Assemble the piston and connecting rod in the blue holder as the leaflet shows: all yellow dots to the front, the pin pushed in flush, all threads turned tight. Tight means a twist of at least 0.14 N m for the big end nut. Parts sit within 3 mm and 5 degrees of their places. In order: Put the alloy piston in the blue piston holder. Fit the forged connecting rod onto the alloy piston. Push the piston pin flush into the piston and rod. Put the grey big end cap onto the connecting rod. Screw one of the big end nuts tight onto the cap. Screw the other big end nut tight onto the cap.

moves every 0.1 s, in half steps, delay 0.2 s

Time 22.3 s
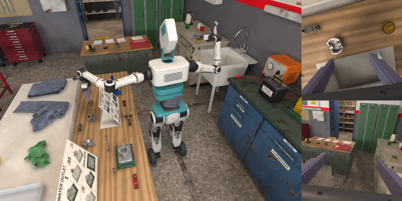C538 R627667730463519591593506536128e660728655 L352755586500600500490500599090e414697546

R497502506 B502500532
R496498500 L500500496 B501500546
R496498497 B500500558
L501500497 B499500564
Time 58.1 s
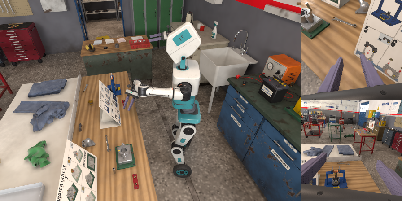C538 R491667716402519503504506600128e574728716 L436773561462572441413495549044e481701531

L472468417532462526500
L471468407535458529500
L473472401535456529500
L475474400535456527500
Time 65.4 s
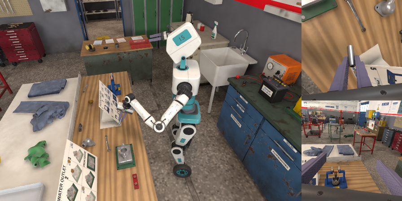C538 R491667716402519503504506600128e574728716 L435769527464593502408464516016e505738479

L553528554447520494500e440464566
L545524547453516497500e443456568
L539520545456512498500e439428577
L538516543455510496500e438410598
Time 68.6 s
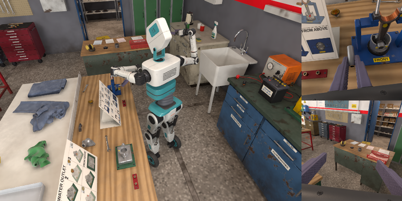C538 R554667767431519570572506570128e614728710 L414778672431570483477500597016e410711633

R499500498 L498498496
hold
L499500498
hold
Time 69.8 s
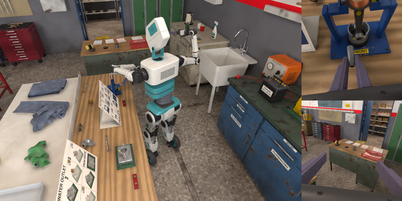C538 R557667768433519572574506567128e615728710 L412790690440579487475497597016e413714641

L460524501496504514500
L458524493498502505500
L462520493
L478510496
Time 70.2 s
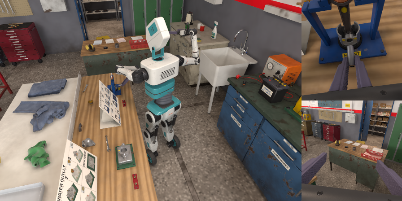C538 R557667768433519572574506567128e615728710 L405796693431570485478500598016e417717644

hold
hold
hold
L500500500
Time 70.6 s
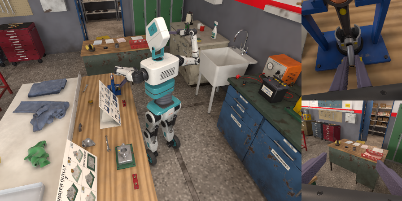C538 R557667768433519572574506567128e615728710 L401798692431570484478500598016e416718643

hold
L497500499
L496500497
L494500497
L492500497
L490500498
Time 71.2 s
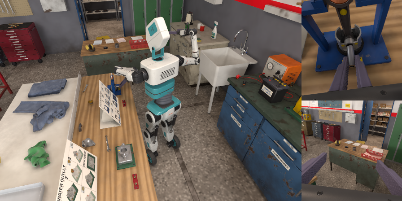C538 R557667768433519572574506567128e615728710 L400798691431570484478500598016e415718642

L493500499
L495500498
hold
L496500500
hold
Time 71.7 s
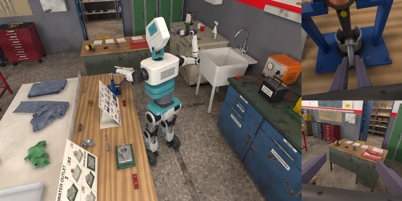C538 R557667768433519572574506567128e615728710 L399798691431570484478500598016e415718642

hold
L495500498
L489500497
L486500496
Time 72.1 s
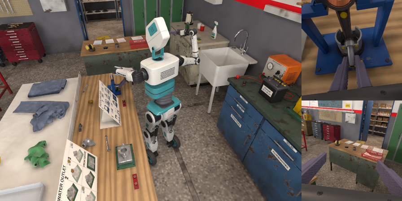C538 R557667768433519572574506567128e615728710 L398798691431570484478500597016e414718642

L487500498
L486500498
L485500497
hold
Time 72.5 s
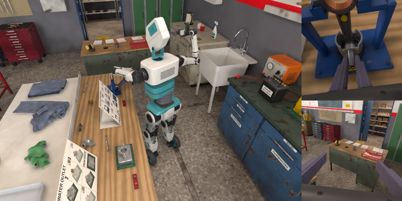C538 R557667768433519572574506567128e615728710 L395798690431570484478500598016e413717640

hold
L500500500
hold
L500500500500500500514
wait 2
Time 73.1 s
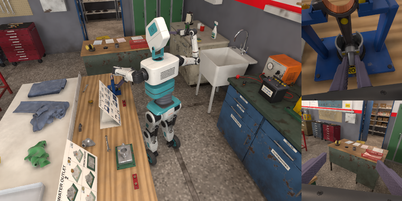C538 R557667768433519572574506567128e615728710 L394798690431570484478500598016e412717640

hold
L503500501
L515502503
L531502507
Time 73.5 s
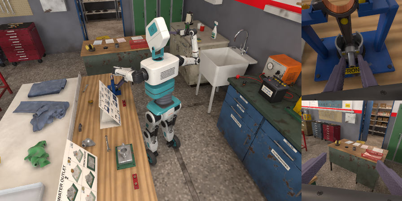C538 R557667768433519572574506567128e615728710 L394798690431570484478500598030e412717640

L539500509
L537500510
L522500504
hold
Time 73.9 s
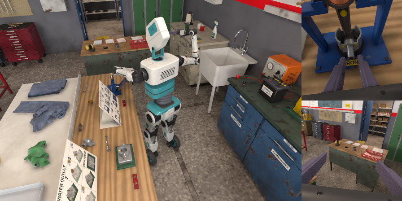C538 R557667768433519572574506567128e615728710 L402798692431570484478500598030e416718643

hold
L500500500500500500470
hold
hold
hold
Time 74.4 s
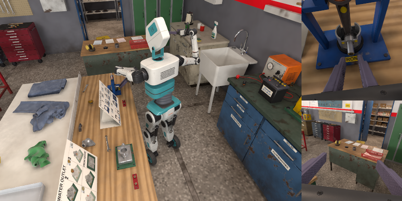C538 R557667768433519572574506567128e615728710 L403798692431570484478500597026e416718643

hold
hold
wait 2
L490502498
L480502497
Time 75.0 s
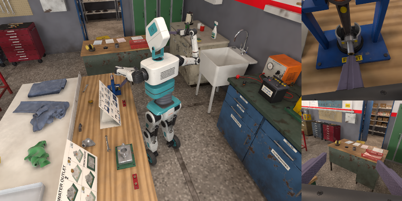C538 R557667768433519572574506567128e615728710 L403798692431570484478500598000e416718643

L475500495
L477498494
L477500494
L477500494
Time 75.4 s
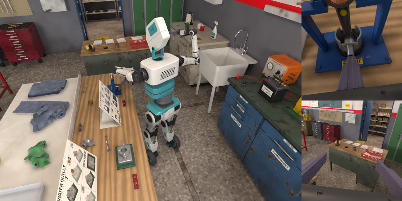C538 R557667768433519572574506567128e615728710 L399798691431570484478500597000e414718641

L480500497
L487500498
L489500497
L490500498
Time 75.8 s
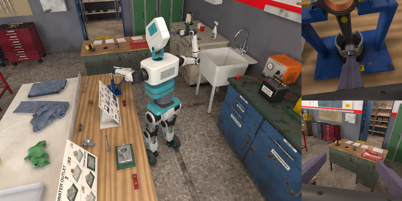C538 R557667768433519572574506567128e615728710 L394798690431570484478500598000e412717640

hold
hold
hold
L510494502
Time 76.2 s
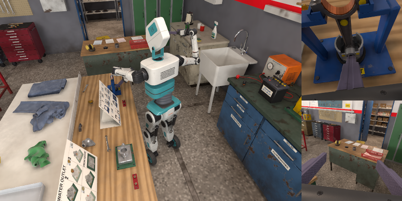C538 R557667768433519572574506567128e615728710 L393798690431570484478500598000e412717639

L525486505500502500540
L539478509500502500540
L541474510500500500540
L536476508500498500540
L528480506499500498540
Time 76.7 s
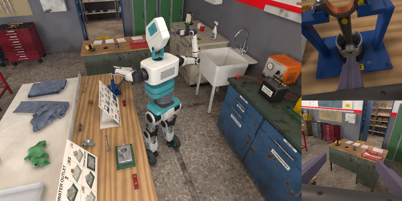C538 R557667768433519572574506567128e615728710 L399795691430570485479500598000e414716641

L514488502500500500534
L503496501500500500500
hold
hold
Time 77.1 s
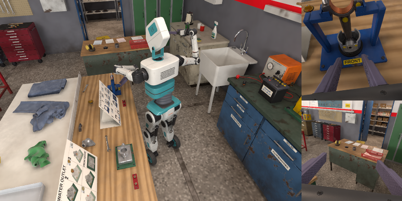C538 R557667768433519572574506567128e615728710 L404791692431570485478500598055e415715643

L500500500
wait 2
L500486509506494499493
L499466519513488495500
L496442531522482491500
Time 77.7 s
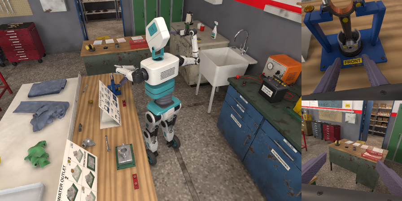C538 R557667768433519572574506567128e615728710 L403791692431571485478500598055e415714643

L495424539527476488500e489454497
L492412545534472487500
L489410549536470486500
L479410545537468485500
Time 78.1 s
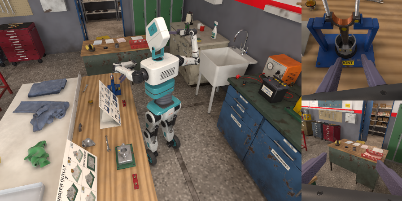C538 R557667768433519572574506567128e615728710 L403777700439578488463485591048e412705642

L470410541539468484500
L457414534542468480500
L446420526542466478500
L432430513542464476500
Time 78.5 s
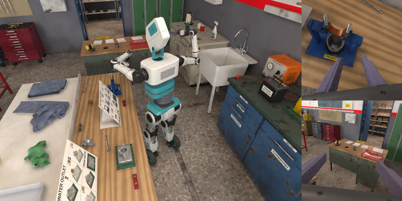C538 R557667768433519572574506567128e615728710 L396755710453588501436465569048e408697637

L424442497539466475500
L417456476534468475500
L417470458531472477500
L421488444525476478500
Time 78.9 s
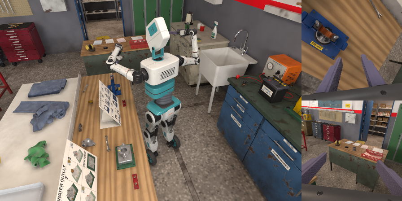C538 R557667768433519572574506567128e615728710 L382743711466593515417463542048e399695625

L425498435520478478500
L431506428515482481500
L436514421511484483500
L443520417507486483500
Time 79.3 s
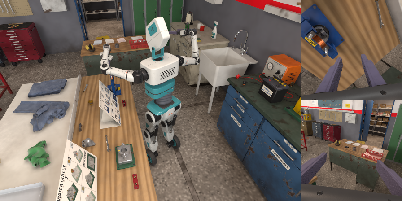C538 R557667768433519572574506567128e615728710 L365740698478594527406473519048e392698607

L445524413504488482500
L451526411502488483500
L456528408499488485500
L460530406497490486500
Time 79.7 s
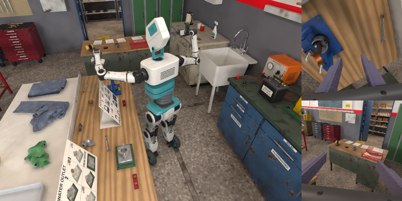C538 R557667768433519572574506567128e615728710 L352745679488595530401485508048e389702591

L461532405495492487500
L464534406493492488500
L468534404493492488500
L473536401492492489500
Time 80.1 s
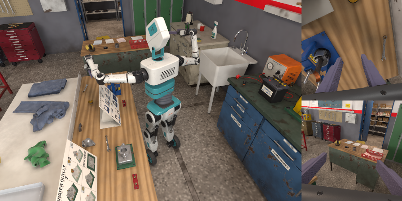C538 R557667768433519572574506567128e615728710 L343752656497596527400497501048e389704580

L475536400490492489500
L477536399487492489500
L478536398485494490500
L483536398485494492500
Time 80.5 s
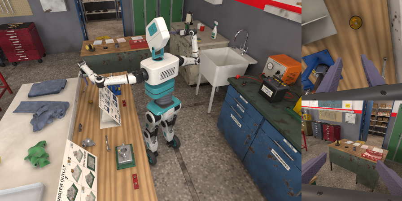C538 R557667768433519572574506567128e615728710 L337759637503598521400504495048e390706572

L485538397483494493500
L486538396483494493500
L488538396483494493500
L490538395481496494500
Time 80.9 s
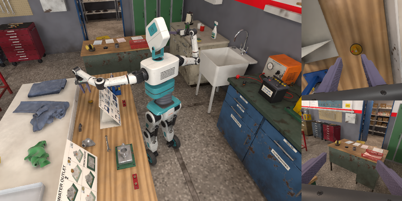C538 R557667768433519572574506567128e615728710 L333768612510599509401511489048e391707567

L491540396478496496500
L493540397477496499500
L495540396477496499500
L496540394477496499500
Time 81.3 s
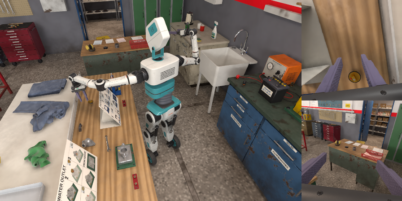C538 R557667768433519572574506567128e615728710 L331776592513599496402512485048e392708564

L495542396475498500500
L497542395474500502500
L500542396472500503500
L501542395471500504500
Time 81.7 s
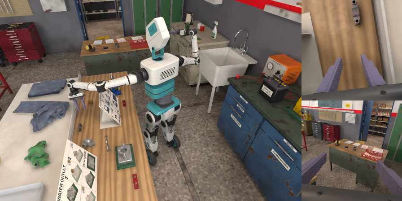C538 R557667768433519572574506567128e615728710 L330785569514597479402510481048e393711562

L502540400471500506500
L502532418478500505500
L502522443484500504500
L500512470490500503500
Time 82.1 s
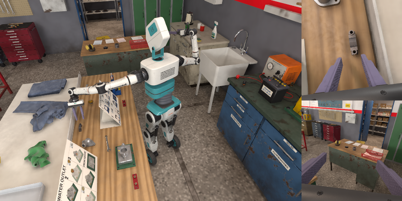C538 R557667768433519572574506567128e615728710 L331794546511591459402503479048e394713559

L500504491
hold
hold
L502512495
